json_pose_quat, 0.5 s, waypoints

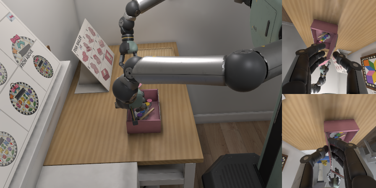R 667 -162 168, -2 56 -82, -100 -3 1, 0, tips 0 -8 143, 23 6 146, 0 6 146, -23 6 146. L 646 180 232, 0 -63 -78, 99 11 -9, 20, tips 0 20 145, 23 -18 147, 0 -18 146, -23 -19 147. Base. Camera 573 989 890, 3 -80 -60, -100 0 -6
{"right": {"position": [0.667, -0.162, 0.168], "rotation": [0.203, -0.683, 0.668, 0.215], "gripper": 0.000, "thumb": [0.000, -0.008, 0.143], "index": [0.023, 0.006, 0.146], "middle": [0.000, 0.006, 0.146], "ring": [-0.023, 0.006, 0.146]}, "left": {"position": [0.646, 0.180, 0.232], "rotation": [0.216, 0.619, 0.712, -0.252], "gripper": 0.020, "thumb": [0.000, 0.020, 0.145], "index": [0.023, -0.018, 0.147], "middle": [0.000, -0.018, 0.146], "ring": [-0.023, -0.019, 0.147]}, "base": [0.000, 0.000, 0.000]}

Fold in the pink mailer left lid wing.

{"right": {"rotation": [0.204, -0.683, 0.668, 0.214], "thumb": [0.000, 0.019, 0.126], "index": [0.023, -0.010, 0.138], "middle": [0.000, -0.012, 0.137], "ring": [-0.023, -0.011, 0.137]}, "left": {"position": [0.648, 0.179, 0.228], "rotation": [0.220, 0.663, 0.683, -0.213], "index": [0.023, -0.019, 0.147], "ring": [-0.023, -0.018, 0.147]}}
